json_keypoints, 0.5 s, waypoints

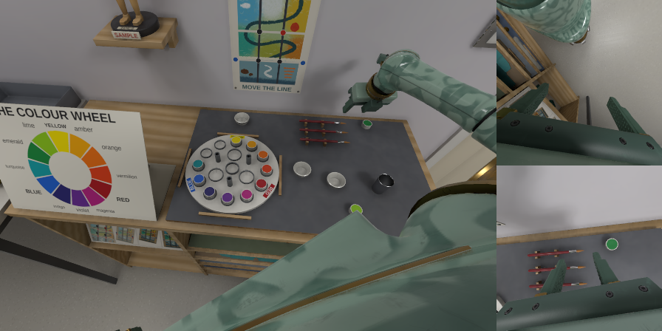R 423 -613 938, 37 -19 -91, -48 -88 -1, 51. L 223 275 706, 10 -2 -99, -16 99 -4, 110. Base. Head -30 55. Camera 108 -36 1427, 50 -29 -82, -50 -87 0
{"right": {"points": [378.2, -590.2, 1047.2, 439.6, -582.4, 938.6, 406.1, -644.5, 938.0]}, "left": {"points": [211.0, 277.6, 825.0, 212.4, 339.3, 703.2, 233.5, 211.1, 708.0]}, "base": [0.0, 0.0, 0.000], "head": [-0.525, 0.961]}

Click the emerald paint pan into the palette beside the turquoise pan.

{"right": {"points": [355.5, -671.4, 1002.5, 421.9, -669.5, 896.6, 386.0, -730.2, 896.5]}, "left": {"points": [210.7, 277.6, 824.5, 212.1, 339.3, 702.8, 233.1, 211.1, 707.5]}, "base": [-0.1, -0.6, 0.000], "head": [-0.523, 0.961]}
